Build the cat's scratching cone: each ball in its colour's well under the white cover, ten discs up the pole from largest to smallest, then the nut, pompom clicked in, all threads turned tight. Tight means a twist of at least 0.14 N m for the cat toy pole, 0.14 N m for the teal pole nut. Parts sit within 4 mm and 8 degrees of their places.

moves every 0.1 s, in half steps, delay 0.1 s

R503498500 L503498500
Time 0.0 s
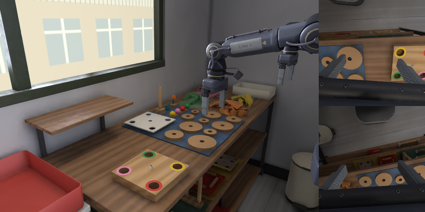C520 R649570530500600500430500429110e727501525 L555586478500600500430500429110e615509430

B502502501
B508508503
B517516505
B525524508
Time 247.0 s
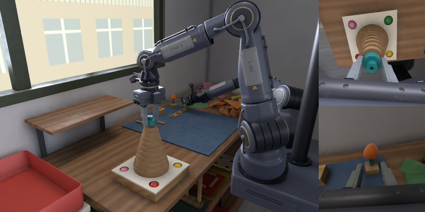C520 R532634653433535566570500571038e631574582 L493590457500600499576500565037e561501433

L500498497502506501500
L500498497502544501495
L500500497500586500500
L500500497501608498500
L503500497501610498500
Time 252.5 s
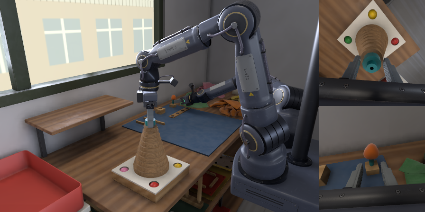C520 R532634653433535566570500571038e631574582 L493591457500600500517500401049e553501418

L500500497500386500500
L501498498500388500500
L501498498500388500500
L503498497499386502500
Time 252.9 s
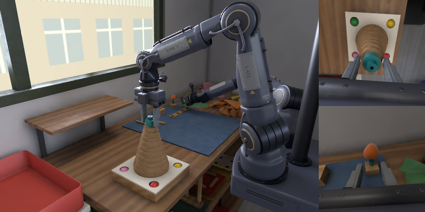C520 R532634653433535566570500571038e631574582 L493591457500600500582500443049e556501422

L501500498499386502500
L501500498500386500500
L501500498502386501500
L500498497502386501500
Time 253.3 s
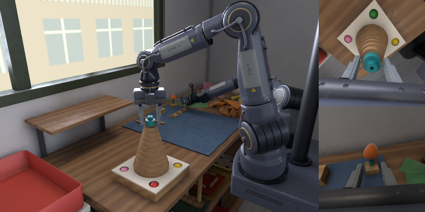C520 R532634653433535566570500571038e631574582 L493591457501600500598500519049e558501427

L503498497500410500500
L501500498500454500500
L501500498
hold
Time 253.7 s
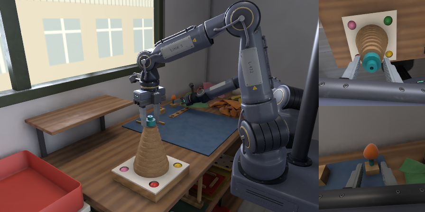C520 R532634653433535566570500571038e631574582 L493591457500600500576500565049e560501433

L501498496500502500484
hold
hold
hold
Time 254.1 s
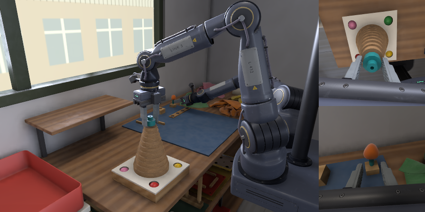C520 R532634653433535566570500571038e631574582 L493591457500600500576500565038e561501433

hold
hold
L500500497500524500495
L500500497500566500500
L500500497500598500500
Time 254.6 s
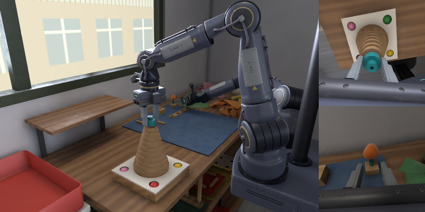C520 R532634653433535566570500571038e631574582 L493591457500600500583500556037e560501432

L501500498500612500500
L501500498500614500500
L501500498500614500500
L501500498501614498500
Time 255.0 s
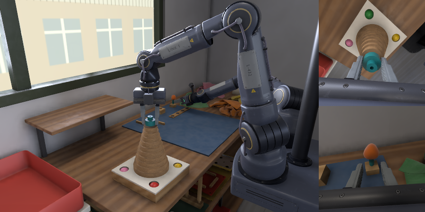C520 R532634653433535566570500571038e631574582 L493591457500600500598500481037e557501425

L501500498501612498500
L503500497500614500500
L503500497500614500500
L503500497498614499500
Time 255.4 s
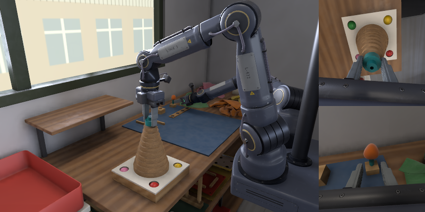C520 R532634653433535566570500571038e631574582 L493591457499600500555501416037e555501420

L503500497498614499500
L503500497498612499500
L503500497498614499500
L501500496498614499500
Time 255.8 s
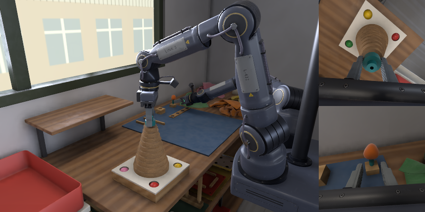C520 R532634653433535566570500571038e631574582 L493591457500600500479500402037e553502417

L501500496500614500500
L501500496500612500500e494502500
L501500496500614500500
L501500496499612502500
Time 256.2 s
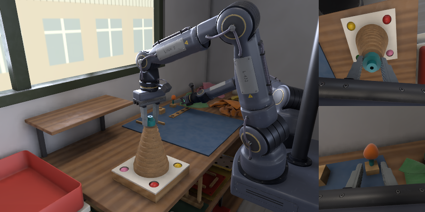C520 R532634653433535566570500571038e631574583 L493591457500600501415500448037e552502415

L501500496500612500500
L501500496500614500500
L501500496500612500500
L501500496500616500500
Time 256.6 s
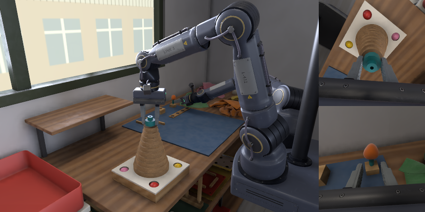C520 R532634653433535566570500571038e631574583 L493591457500600501403500524037e551503413

L501500496500612500500
L501500496500614500500
L500500497500612500500
L500500497500592500500
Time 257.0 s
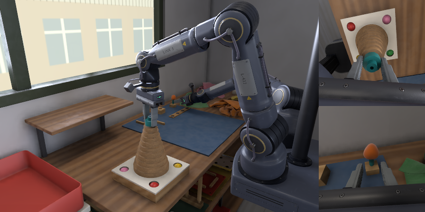C520 R532634653433535566570500571038e631574582 L493591457500600500450500586037e550503411

L500500497500546500500
hold
hold
L500500497500500500511
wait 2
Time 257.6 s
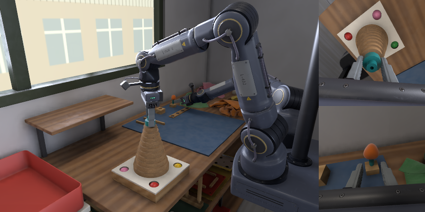C520 R532634653433535566570500571038e631574582 L493591457500600500479500598037e549504410

hold
hold
hold
L501498498500492500500
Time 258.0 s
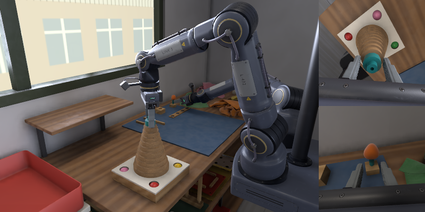C520 R532634653433535566570500571038e631574582 L492591457500600500478500598048e549504410

L501498498500456500500
L501498498500416500500
L501500498500392500500
L501500498500388500500
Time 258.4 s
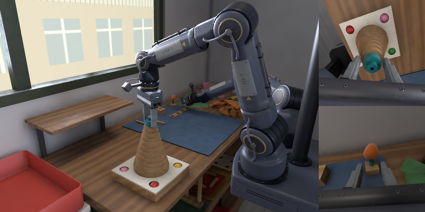C520 R532634653433535566570500571038e631574582 L492591457500600500443500582048e549503411

L503500497499386502500
L503498497499386502500
L501498498500386500500e507496517
L501498498500388500500
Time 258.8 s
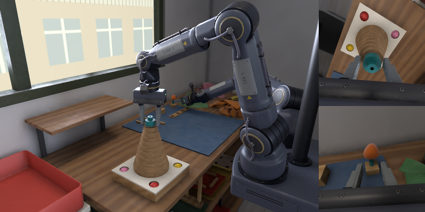C520 R532634653433535566570500571038e631574582 L493591457500600500401500515048e550503412

L501498498500388500500
L501500498500384500500
L501500498500386500500
L501500498500388500500
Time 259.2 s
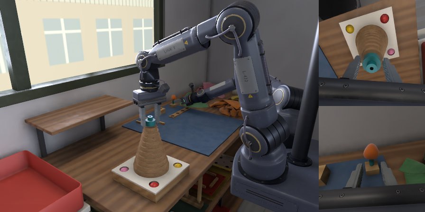C520 R532634653433535566570500571038e631574582 L493591457500600500420500440048e552502415

L500498497500386500500
L500498497500388500500
L501498498499388502500
L501500498499388502500
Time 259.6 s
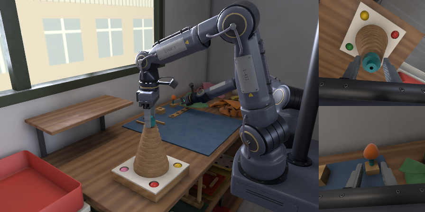C520 R532634653433535566570500571038e631574582 L492591457500600500487500401048e553502417

L501500498502388501500e510496522
L500500497502386501500
L503498497500388500500
L503498497500384500500
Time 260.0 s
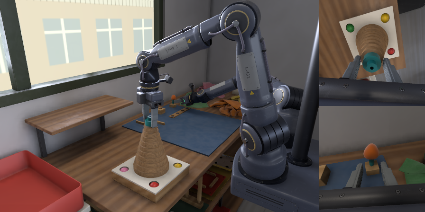C520 R532634653433535566570500571038e631574582 L492591457500600500561500421048e555501420

L501498498500384500500
L501500498500388500500
L501500498500388500500
L503500497500386500500
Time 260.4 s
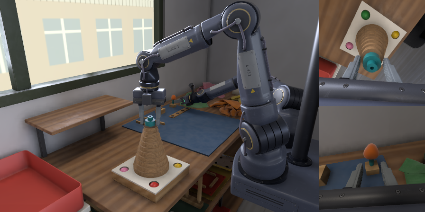C520 R532634653433535566570500571038e631574582 L493591457500600500599500490048e557501425

L500498497500388500500
L500498497499394502500
L501498498499430502500
hold
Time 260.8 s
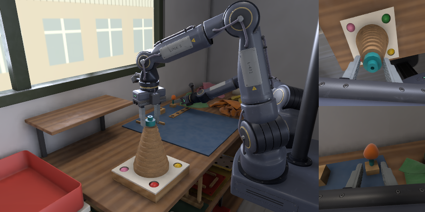C520 R532634653433535566570500571038e631574582 L492591457500600499579500561048e559501431

L501500496502496501500
L500500497502500501485
hold
hold
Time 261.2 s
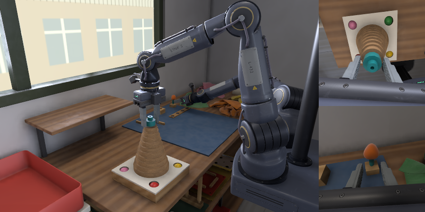C520 R532634653433535566570500571038e631574582 L493591457500600500576500565048e560501432

hold
hold
hold
L501500496500508500500
L501500496500544500495
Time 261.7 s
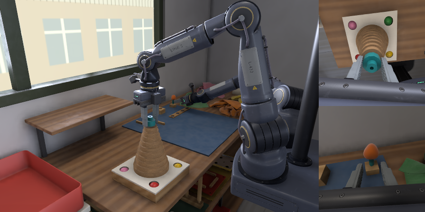C520 R532634653433535566570500571038e631574582 L493591457500600500576500565037e560501432

L501500496500586497500
L501500496498608499500
L503500497500612500500
L503500497501614498500
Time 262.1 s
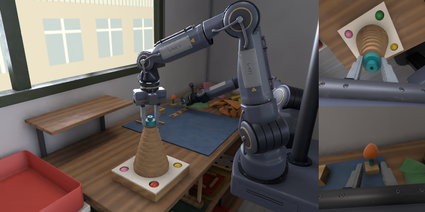C520 R532634653433535566570500571038e631574582 L493591457500600500598500521037e558500427

L500500497500612497500
L500500497498614499500
L503500497500614500500
L503500497500612500500
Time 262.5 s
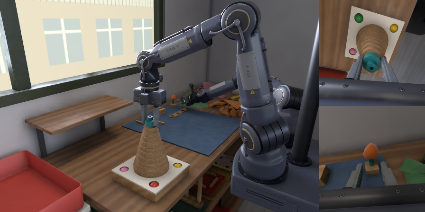C520 R532634653433535566570500571038e631574582 L493591457500600500583500444037e555501422

L501500496498614499500
L500500497498612499500
L501500496498612499500
L501500496498612499500
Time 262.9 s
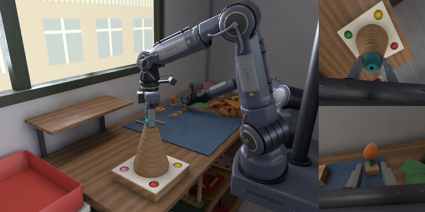C520 R532634653433535566570500571038e631574583 L493591457500600500518500402037e553501417

L501500496498614499500
L501500496498612499500
L501500496500614500500
L500500497500616500500e496502499
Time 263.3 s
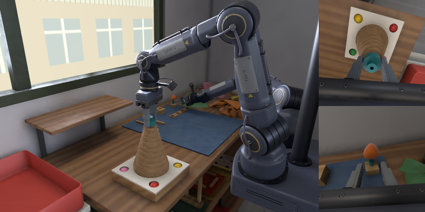C520 R532634653433535566570500571038e631574582 L493591457500600500443500418037e552502415

L500500497499614502500
L501500498499612502500
L500500497500612500500
L500500497500614500500
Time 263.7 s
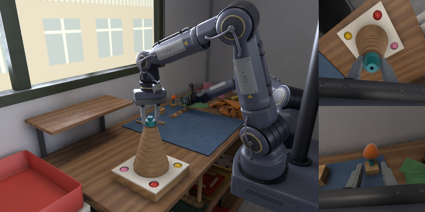C520 R532634653433535566570500571038e631574582 L493591457500600500401500485037e551502414

L501500496500614500500
L501500496500612500500
L500500497500614500500
L500500497500612500500
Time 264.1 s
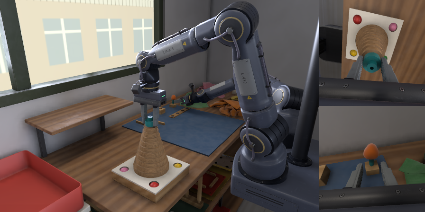C520 R532634653433535566570500571038e631574582 L493591457500600500421500561037e550503412

L501500496500608500500
L501500496500570500500
hold
hold
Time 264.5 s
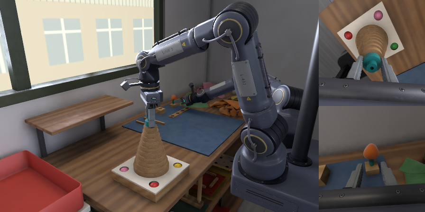C520 R532634653433535566570500571038e631574582 L493591457500600500477500597037e549504410

hold
L501500498500500500511
hold
hold
hold
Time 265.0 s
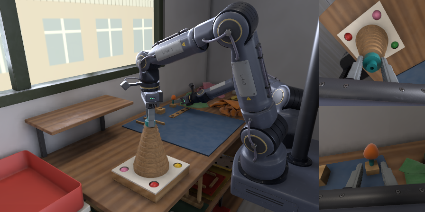C520 R532634653433535566570500571038e631574582 L493591457500600500479500598044e549504410

hold
hold
L501498498500476500500
L500498497500432500500
L500498497500400500500
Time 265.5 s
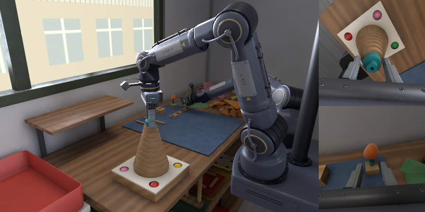C520 R532634653433535566570500571038e631574582 L493591457500600500473500596048e549504410

L501500498500388500500
L503500500500386500500
L503500497500386500500e508496515
L501498496500388500500
